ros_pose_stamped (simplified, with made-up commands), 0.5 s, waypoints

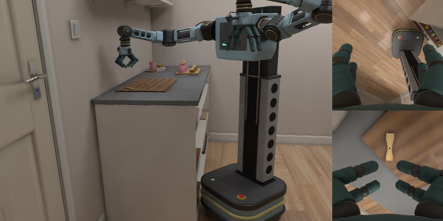R 504 -491 957, 0 -1 -100, -99 -13 1, 24, tips 19 -20 109, 19 20 109, -19 20 109, -19 -20 109. L 350 290 1095, 0 0 -100, 0 -100 0, 112, tips 19 66 131, 19 -66 131, -19 -66 131, -19 66 131. Base. Camera 1225 1104 1171, -51 -82 -27, -84 53 -4
right_pose: {position: {x: 0.5044, y: -0.4915, z: 0.9568}, orientation: {x: 0.753, y: -0.658, z: 0.001, w: 0.004}}
right_gripper: {position: 0.0244}
right_thumb: {thumb_x: 0.0186, thumb_y: -0.0203, thumb_z: 0.1087}
right_index: {index_x: 0.0186, index_y: 0.0204, index_z: 0.1090}
right_middle: {middle_x: -0.0186, middle_y: 0.0205, middle_z: 0.1092}
right_ring: {ring_x: -0.0186, ring_y: -0.0203, ring_z: 0.1089}
left_pose: {position: {x: 0.3496, y: 0.2896, z: 1.0948}, orientation: {x: 1.000, y: 0.000, z: -0.001, w: 0.000}}
left_gripper: {position: 0.1117}
left_thumb: {thumb_x: 0.0186, thumb_y: 0.0661, thumb_z: 0.1310}
left_index: {index_x: 0.0186, index_y: -0.0661, index_z: 0.1310}
left_middle: {middle_x: -0.0186, middle_y: -0.0661, middle_z: 0.1310}
left_ring: {ring_x: -0.0186, ring_y: 0.0661, ring_z: 0.1310}
base: {forward: 0.0000, left: 0.0000, turn_left: 0.000}

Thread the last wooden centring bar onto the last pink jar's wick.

right_pose: {position: {x: 0.4981, y: -0.4956, z: 0.8263}, orientation: {x: 0.747, y: -0.665, z: -0.001, w: 0.001}}
right_gripper: {position: 0.0245}
right_index: {index_x: 0.0186, index_y: 0.0206, index_z: 0.1089}
right_middle: {middle_x: -0.0186, middle_y: 0.0212, middle_z: 0.1092}
left_pose: {position: {x: 0.3494, y: 0.2898, z: 1.0948}, orientation: {x: 1.000, y: 0.000, z: -0.001, w: 0.000}}
base: {forward: -0.0001, left: 0.0000, turn_left: 0.000}
